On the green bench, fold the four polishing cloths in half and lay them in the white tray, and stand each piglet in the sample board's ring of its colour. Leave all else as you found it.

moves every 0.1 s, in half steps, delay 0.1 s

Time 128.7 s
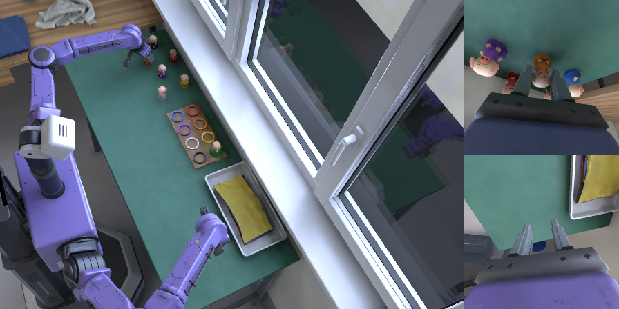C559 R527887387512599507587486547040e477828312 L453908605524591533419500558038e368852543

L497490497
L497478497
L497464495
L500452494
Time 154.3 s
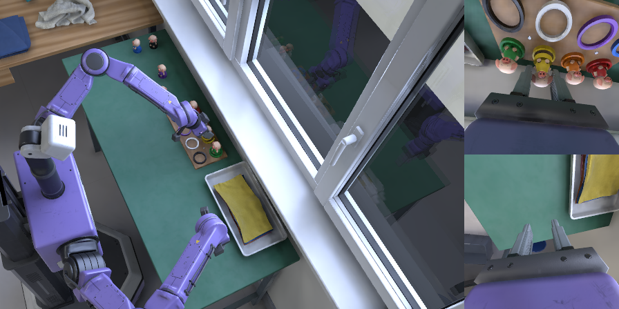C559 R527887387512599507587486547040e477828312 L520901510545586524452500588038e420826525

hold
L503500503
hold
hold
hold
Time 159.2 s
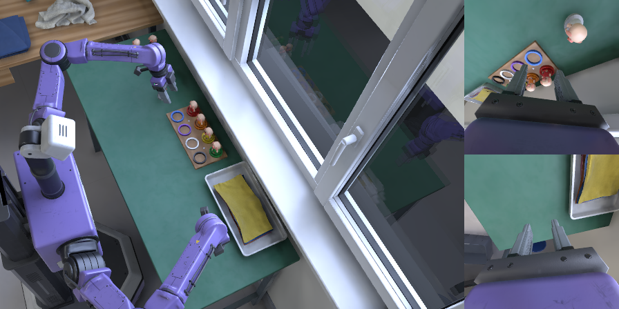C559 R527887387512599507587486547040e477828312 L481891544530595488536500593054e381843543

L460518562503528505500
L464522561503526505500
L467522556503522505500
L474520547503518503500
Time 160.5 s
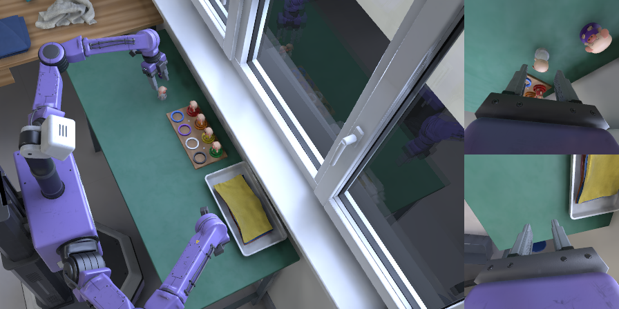C559 R527887387512599507587486547040e477828312 L470897561522596484558500581054e378847543

L508530494
L511538490
L509540490
L508536492e503516503
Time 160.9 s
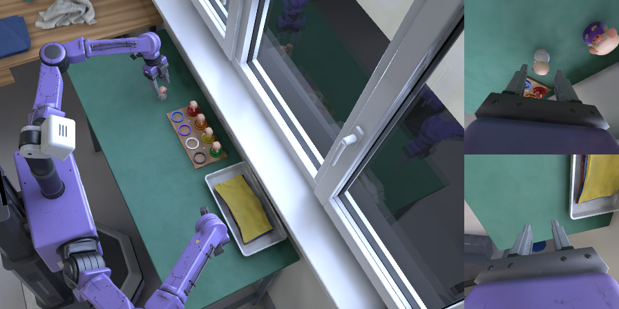C559 R527887387512599507587486547040e477828312 L471902561522596484558500581054e379847544

L506528493e503514503
L505520497e502506500
hold
L502504499
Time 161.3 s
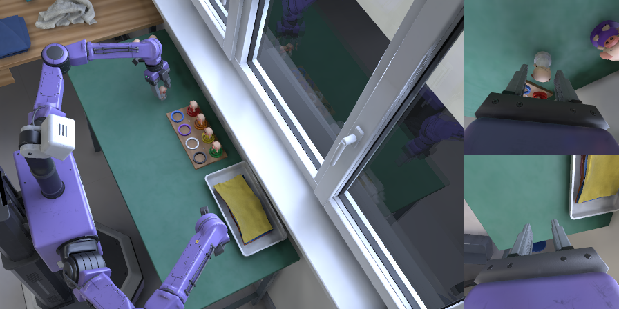C559 R527887387512599507587486547040e477828312 L473907559522596484558500581054e380849544

hold
hold
hold
L500500500500500500496
hold
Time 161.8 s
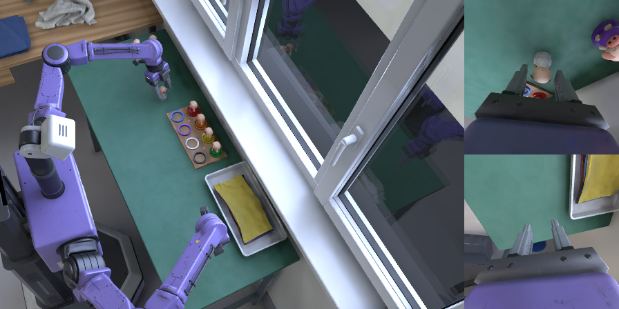C559 R527887387512599507587486547040e477828312 L473908559522596484558500581054e380849544

L500500500500500500496
hold
L500500500500500500496
hold
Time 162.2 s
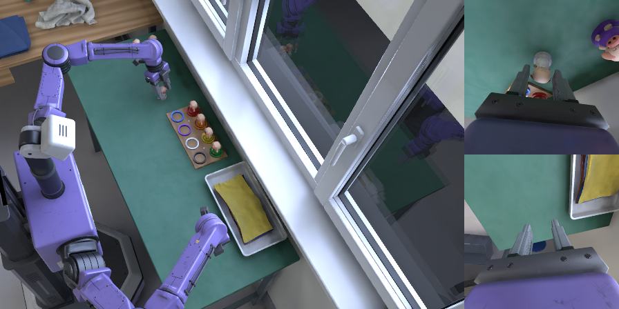C559 R527887387512599507587486547040e477828312 L473908559522596484558500581042e380849544

L500498500500500500496
hold
L500498500500500500496
hold
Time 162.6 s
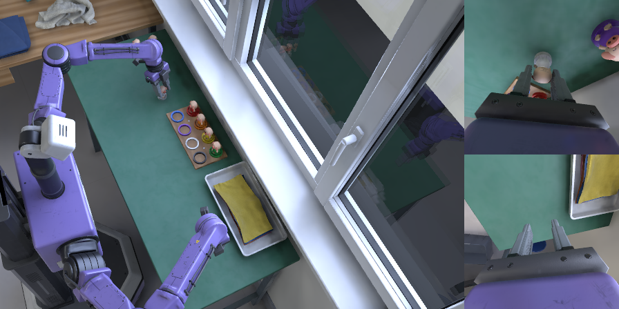C559 R527887387512599507587486547040e477828312 L473908559522596484558500581039e380849544

L500500500500500498496
hold
hold
hold
L500494498
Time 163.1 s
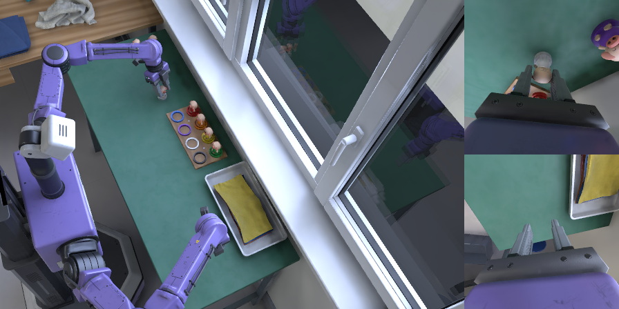C559 R527887387512599507587486547040e477828312 L473908559523596484558499581038e380849544

L500488498
L502476490500496500500
L506464483500490502500
L514458470500482502500
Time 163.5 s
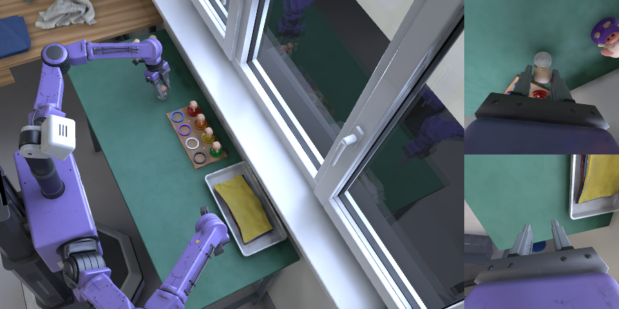C559 R527887387512599507587486547040e477828312 L473905558523596485557499582038e380849544

L520458462500474500500
L527464451500468500500
L531470442498462500500
L536478433498458500500
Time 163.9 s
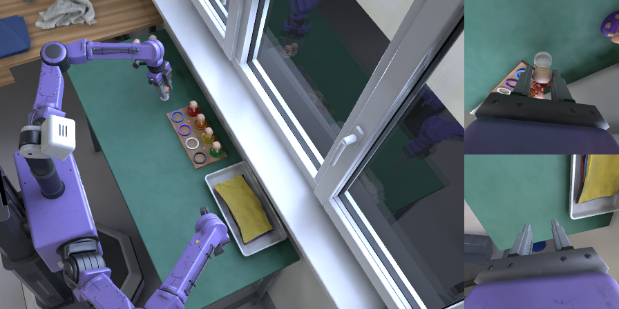C559 R527887387512599507587486547040e477828312 L477898551525596488543500590038e380846543

L538484429498456500500
L540490430500454500500e531476493
L540494432500454500500
L537498433500454500500
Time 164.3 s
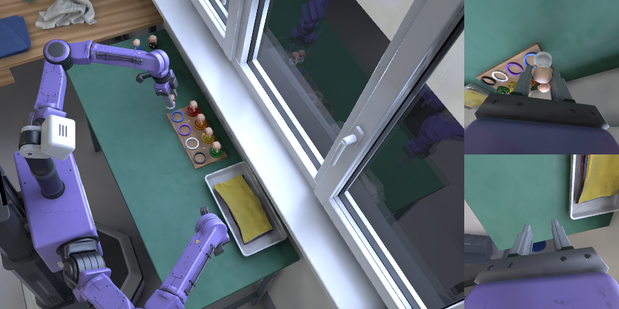C559 R527887387512599507587486547040e477828312 L484896539527596495518500598038e384841542

L539500434498454500500
L539500434498456500500
L539500434500456500500
L540498432500458498500e558460473
